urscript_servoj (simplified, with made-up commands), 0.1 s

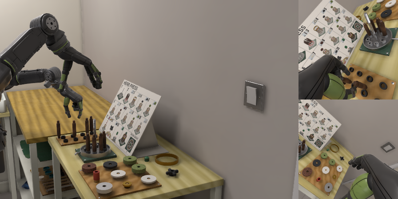R joints 14 127 33 100 -56 89 -152, 321 -330 370, 0 0 -100, 100 0 0, 96, tips 15 -12 123, 21 106 124, 4 106 125, -13 107 122, -28 104 102. L joints 110 58 -94 110 96 -63 14, 474 180 116, 0 0 -100, -76 65 0, 19, tips 15 -23 124, 15 -71 125, 7 -44 74, -10 -40 66, -21 -39 59. Torso joints 291. Base. Camera -76 -1425 614, 50 83 -24, 86 -52 0
right: servoj([0.2494, 2.2175, 0.5817, 1.7431, -0.9735, 1.5558, -2.6601])
right: rq_move(0)
right: set_thumb([0.015, -0.012, 0.123])
right: set_index([0.021, 0.106, 0.124])
right: set_middle([0.004, 0.106, 0.125])
right: set_ring([-0.013, 0.107, 0.122])
right: set_little([-0.028, 0.104, 0.102])
left: servoj([1.9170, 1.0133, -1.6367, 1.9238, 1.6735, -1.0926, 0.2433])
left: rq_move(204)
left: set_thumb([0.015, -0.023, 0.124])
left: set_index([0.015, -0.071, 0.125])
left: set_middle([0.007, -0.044, 0.074])
left: set_ring([-0.010, -0.040, 0.066])
left: set_little([-0.021, -0.039, 0.059])
set_torso([0.291])
set_base([0.000, 0.000, 0.0000])

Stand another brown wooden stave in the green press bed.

right: servoj([0.2483, 2.2194, 0.5828, 1.7397, -0.9721, 1.5567, -2.6615])
left: servoj([1.9119, 1.0230, -1.6591, 1.9346, 1.6624, -1.0664, 0.2537])
left: rq_move(220)
left: set_thumb([0.015, -0.027, 0.124])
left: set_index([0.015, -0.066, 0.125])
left: set_ring([-0.010, -0.040, 0.065])
set_base([0.000, 0.000, 0.0002])
